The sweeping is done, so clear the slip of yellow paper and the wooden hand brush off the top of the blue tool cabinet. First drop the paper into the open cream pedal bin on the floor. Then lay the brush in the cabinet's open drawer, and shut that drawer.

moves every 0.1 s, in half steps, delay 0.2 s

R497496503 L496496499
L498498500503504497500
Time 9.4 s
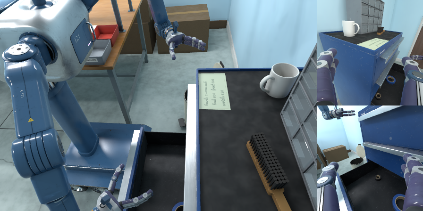C547 R458680327568506573573508432126t500425646i512574647m488574647e412601315 L519629445544507410410499456126t500575645i512426647m488426647e464547506

L501498496508508492500
L506496492513514486500
L507492488518518481500
L507492488519520479500
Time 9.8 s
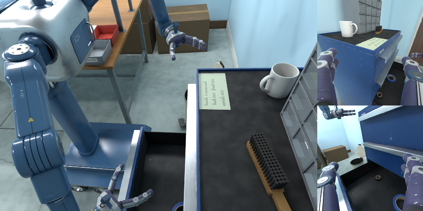C547 R458680327568506573573509432126t500425646i512574647m488574647e412601314 L519629444539509408408506462126t500575645i512426647m488426647e464547506

L505492488521522478500
L505492488521522478500
L507492488521522478500
L507494488521522478500
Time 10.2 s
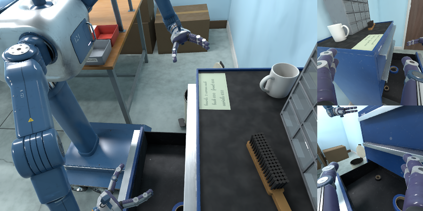C547 R458680326568506573573509432126t500425646i512574647m488574647e412601314 L521628441526518405406526479126t500575645i512426647m488426647e463545504

L507492488521520478500
L507492488522520480500
L507492488522520480500
L507492486521522478500
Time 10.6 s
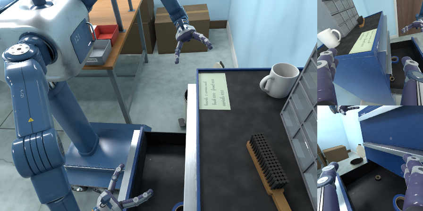C547 R458680326568506573573509432126t500425646i512574647m488574647e412601314 L523627438515530406409542499126t500575645i512426647m488426647e462543500

L509492485519522479500
L509492485519520479500
L506494484521520478500
L504492484521522478500
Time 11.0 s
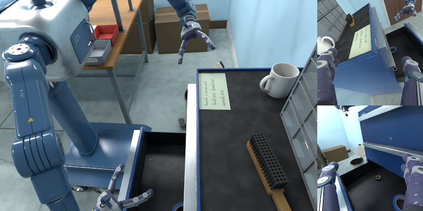C547 R458680326568506573573509432126t500425646i512574647m488574647e412601314 L526626435506542410418554520126t500575645i512426647m488426647e461542495

L504490484521522478500
L506490484521520478500
L505490486519520479500
L505492486519522479500
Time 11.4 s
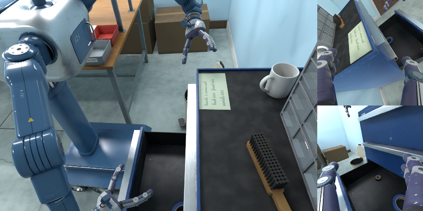C547 R458680326568506573573509432126t500425646i512574647m488574647e412601314 L528625432500556417433561542126t500575645i512426647m488426647e460541489

L503492487521522478500
L503492487522520480500
L502490485520520481500
L504492484519522479500
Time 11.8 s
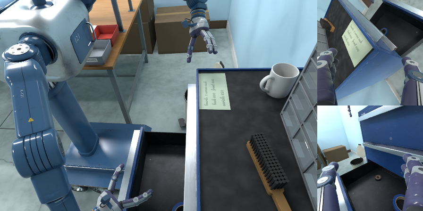C547 R458680326568506573573509432126t500425646i512574647m488574647e412601314 L530624429497570429453562563126t500575645i512426647m488426647e458540484

L502492485519522479500
L503492481519522479500
L502492475519520479500
L501494471520520481500
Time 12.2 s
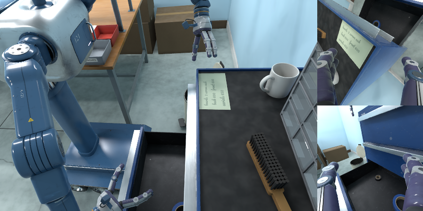C547 R458680327568506573573509432126t500425646i512574647m488574647e412601314 L532623426497579439471558576126t500575645i512426647m488426647e457541477

L499496471516518482500
L497498472513516484500
L495498470509512487500
L492498477506508490500
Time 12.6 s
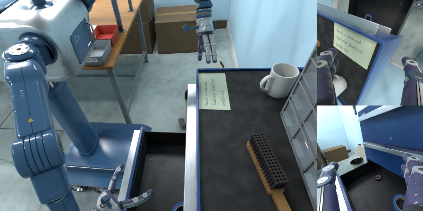C547 R458680326568506573573509432126t500425646i512574647m488574647e412601314 L533623421501587450489550586126t500575645i512426647m488426647e455542470

L491496490501504496500
hold
L492498502
hold
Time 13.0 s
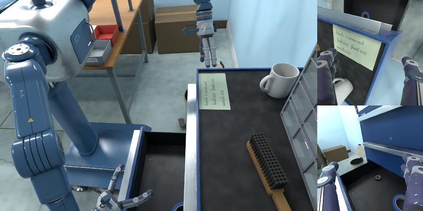C547 R458680326568506573573509432126t500425646i512574647m488574647e412601314 L533623418503588452494548588126t500575645i512426647m488426647e454542468

hold
hold
hold
hold
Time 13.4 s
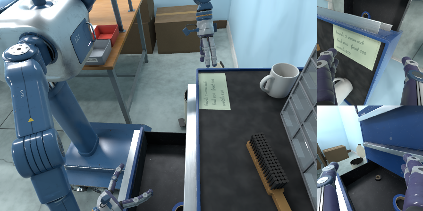C547 R458680326568506573573509432126t500425646i512574647m488574647e412601314 L533623418503588452494548588126t500575645i512426647m488426647e454542468

L497518495
L503540487
L504554484
L502556485500500498500
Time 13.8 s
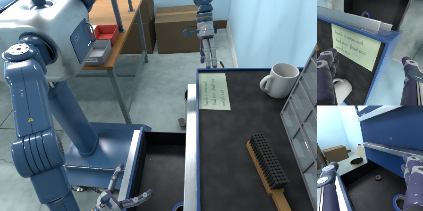C547 R458680327568506573573509432126t500425646i512574647m488574647e412601314 L534627417502588452494548588126t500575645i512426647m488426647e456546467

L498550490
L492542494
L491534496
L491526496
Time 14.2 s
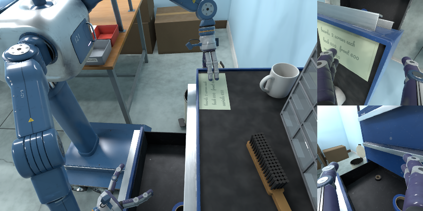C547 R458680326568506573573509432126t500425646i512574647m488574647e412601314 L536639415503588452494548588126t500575645i512426647m488426647e459553466

L489514499
hold
hold
hold
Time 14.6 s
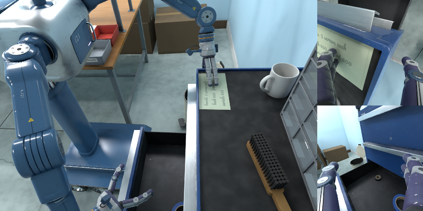C547 R458680326568506573573509432126t500425646i512574647m488574647e412601314 L536643414503588452494548588126t500575645i512426647m488426647e460555466

hold
L491498498
L491500498
L489502499
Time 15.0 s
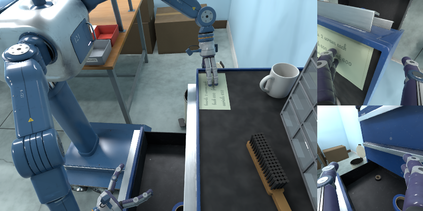C547 R458680326568506573573509432126t500425646i512574647m488574647e412601314 L536643414503588452494548588126t500575645i512426647m488426647e460555466

L490504501
hold
hold
Li500502501m500502501
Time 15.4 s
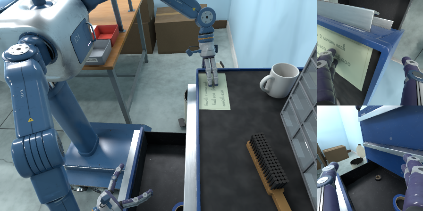C547 R458680327568506573573509432126t500425646i512574647m488574647e412601315 L536644414503588452494548587126t500575645i512425646m488424646e460555466

Lm500503501
Lt500495500i500508501m500508501
L491498504t500488500i500514501m500514501
L492498508t500488500m500514501
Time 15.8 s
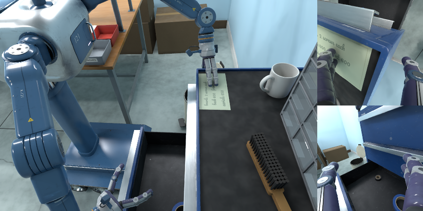C547 R458680327568506573573509432126t500425646i512574647m488574647e412601315 L536644414504587452494548587126t500572646i512426646m488426646e460555466

R498496500 L493498512t500490500i500514501m500514501
L493500514t500493500i500514501m500514501
L493500514t500495500i500515501m500515501
L491500513t500496500i500501501m500501501
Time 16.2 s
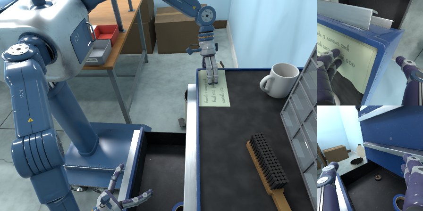C547 R458680326568506573573509432126t500425646i512574647m488574647e412601315 L537643416504587451494549587108t500560646i512435646m488435646e461555467

L491500513t500496499
L492500510t500495500
L494498510t500494500
L494496508t500494500
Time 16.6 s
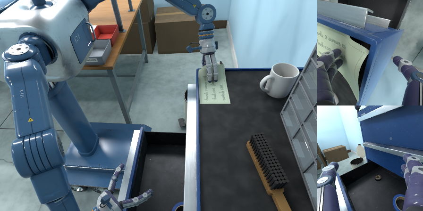C547 R458680326568506573573509432126t500425646i512574647m488574647e412601314 L537642419503587452494548587104t500555646i512434646m488434646e461554468

L494494508t500495500
L494494508
L494494508
L494494508
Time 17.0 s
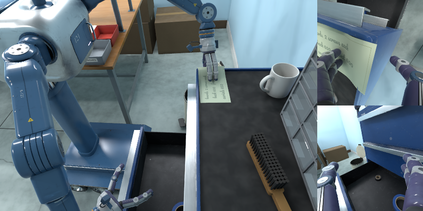C547 R458680326568506573573509432126t500425646i512574647m488574647e412601314 L538642420503588452494548588097t500549646i512435646m488436646e461553469

L491492506t500499500
L493492506t500503500
L493494506t500502500i500507501m500507501
L493496504t500505500i500505500m500505500
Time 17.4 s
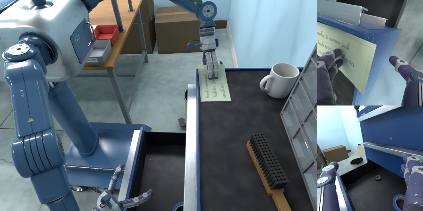C547 R458680326568506573573509432126t500425646i512574647m488574647e412601314 L538641422503588452494548588096t500549646i512436647m488436646e461553470

L493494504t500496500i500512500m500512500
L493494504i500511500m500511500
L493494504i500511500m500511500
L492494502t500497500i500511500m500512500
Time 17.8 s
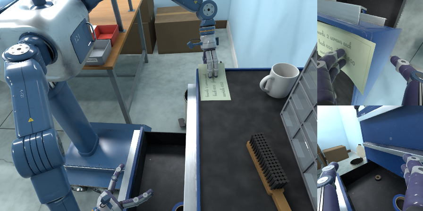C547 R458680326568506573573509432126t500425646i512574647m488574647e412601314 L538641423503588452494548588085t500548646i512446647m488446647e461552471

L492494502t500497500i500512500m500512500
L494494501t500496500i500512500m500512500
Lt500495500i500512500m500512500
L492496500t500494500i500512500m500512500
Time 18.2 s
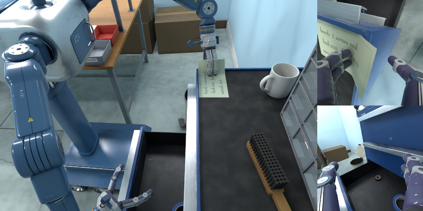C547 R458680326568506573573509432126t500425646i512574647m488574647e412601314 L539639424503588452494548588071t500545646i512457647m488457647e461552472

L492498500t500491500
L494498500t500490500i500505500m500505500
L493500498t500495500i500505500m500505500
L491500496t500497499i500503499m500503499
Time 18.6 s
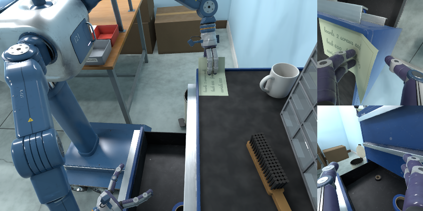C547 R458680326568506573573509432126t500425646i512574647m488574647e412601314 L539638424503588452494548587055t500536646i512464647m488464647e461552472

Lt500487497i500512498m500513498
L491500498t500498500i500504500m500504500
Lt500494499i500506499m500506499
Lt500505501i500501500m500501500
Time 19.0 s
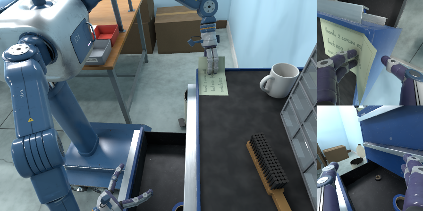C547 R458680326568506573573509432126t500425646i512574647m488574647e412601314 L539638423503588452494548587041t500527644i512469646m488469646e461552472

Li500501500
hold
L492498500t500496500i500505500m500505500
L492496500t500496500
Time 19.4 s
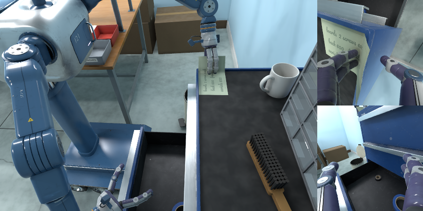C547 R458680326568506573573509432126t500425646i512574647m488574647e412601314 L539638423503588452494548587046t500531645i512468646m488468646e461552472

L492494502500500502500t500496500
L492490502t500496500i500505500m500505500
L492486502t500496500i500505500m500505500
L492484502t500496500i500505500m500505500
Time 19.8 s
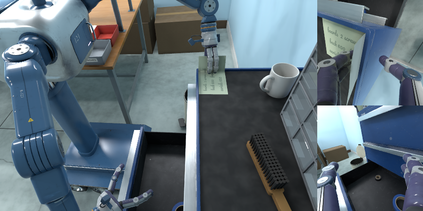C547 R458680326568506573573509432126t500425646i512574647m488574647e412601314 L539637423502588452494548588037t500526645i512473646m488472647e461552472

L493484504t500496500i500505500m500506500
L494486508t500496500i500505500
L494488510t500496500i500504500m500506499
L494490508t500496500i500505500m500506499
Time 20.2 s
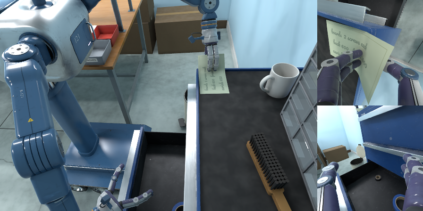C547 R458680326568506573573509432126t500425646i512574647m488574647e412601314 L540635424503588452494548588027t500521645i512478646m488476647e461551472

L493490506t500496500i500505500m500506500
L493490506t500496500
L493490504t500496500i500505500m500504500
L493492504t500496500i500505500m500505500
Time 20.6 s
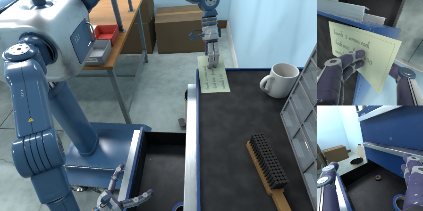C547 R458680326568506573573509432126t500425646i512574647m488574647e412601314 L540633426502588452494548588017t500517645i512484646m488482647e461550474

Lt500496500m500505500
Lt500496500i500505500m500505500
Lt500496500i500505500m500505500
Lt500496500i500505500m500505500
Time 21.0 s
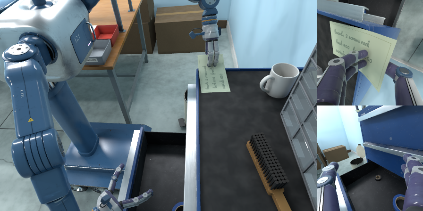C547 R458680326568506573573509432126t500425646i512574647m488574647e412601314 L540632427502588452494548588007t500512645i512488646m488487647e461550474

Lt500496500i500505500m500505500
Lt500496500i500505500m500505500
Lt500495500i500506500m500506500
Lt500494500i500507499m500507499
